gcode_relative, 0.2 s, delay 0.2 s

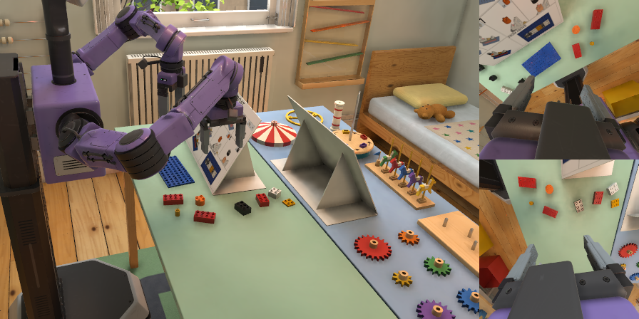R 432 -314 270, 0 0 -100, 100 6 0, 94. L 349 -86 294, 0 0 -100, -66 -75 0, 94. Base. Camera 6 -1394 889, 35 79 -50, 93 -37 6

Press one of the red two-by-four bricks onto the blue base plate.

T1 G91 G1 X0.3 Y0.5 Z-18.0
T2 G91 G1 X0.2 Y-0.1 Z-18.1
